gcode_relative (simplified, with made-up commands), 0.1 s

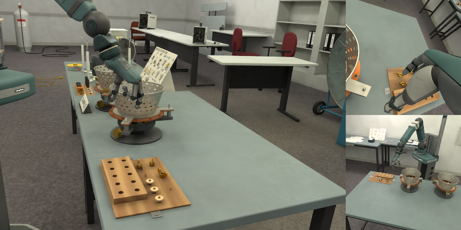R 551 168 186, -20 11 -97, 98 6 -20, 48, tips 15 2 127, 15 86 125, 6 43 75. Base. Camera 1071 -599 459, -40 86 -32, 90 44 5

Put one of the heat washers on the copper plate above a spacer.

G91 G1 X13.3 Y-9.9 Z-11.0 A-0.5 B-1.2 C0.0 S40.6
M100 (thumb) 0.1 1.6 0.1
M100 (index) 0.0 -3.8 -0.1
